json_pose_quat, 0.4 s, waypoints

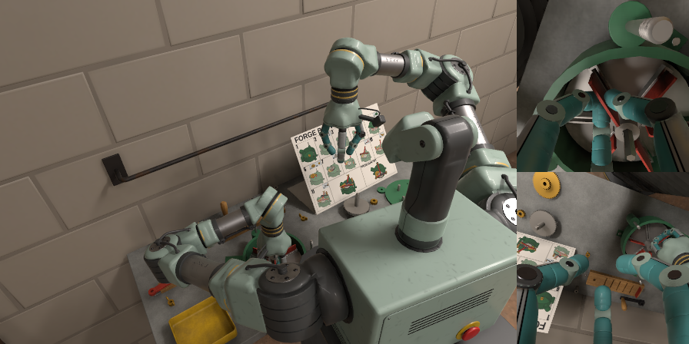R 376 -66 390, 0 0 -100, 0 100 0, 31, tips 0 -24 147, 20 12 147, -20 12 147. L 341 147 68, -6 2 -100, 30 95 0, 0, tips 0 10 147, 6 -5 146, -5 -5 146. Base. Camera -255 320 876, 78 -20 -59, -32 -94 -10
{"right": {"position": [0.376, -0.066, 0.390], "rotation": [0.001, 0.000, -1.000, 0.001], "gripper": 0.031, "thumb": [0.000, -0.024, 0.147], "index": [0.020, 0.012, 0.147], "middle": [-0.020, 0.012, 0.147]}, "left": {"position": [0.341, 0.147, 0.068], "rotation": [0.032, -0.153, -0.988, -0.003], "gripper": 0.000, "thumb": [0.000, 0.010, 0.147], "index": [0.006, -0.005, 0.146], "middle": [-0.005, -0.005, 0.146]}, "base": [0.000, 0.000, 0.000]}

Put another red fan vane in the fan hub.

{"right": {"gripper": 0.032, "thumb": [0.000, -0.024, 0.146], "index": [0.021, 0.012, 0.147], "middle": [-0.021, 0.012, 0.147]}, "left": {"position": [0.341, 0.146, 0.072], "gripper": 0.003, "thumb": [0.000, -0.005, 0.139], "index": [-0.011, 0.006, 0.135], "middle": [0.010, 0.007, 0.134]}}
